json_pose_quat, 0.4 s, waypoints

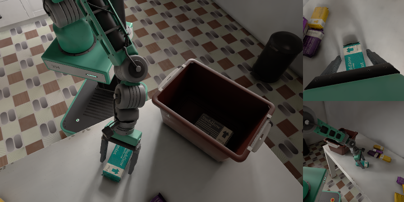R 481 333 22, 53 -5 -84, -10 -99 0, 95. Camera 663 499 769, -52 -14 -84, -28 96 1
{"arm": {"position": [0.481, 0.333, 0.022], "rotation": [0.015, 0.959, -0.048, 0.279], "gripper": 0.095}}

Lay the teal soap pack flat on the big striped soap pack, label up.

{"arm": {"position": [0.482, 0.333, 0.021], "rotation": [0.014, 0.959, -0.048, 0.280], "gripper": 0.040}}
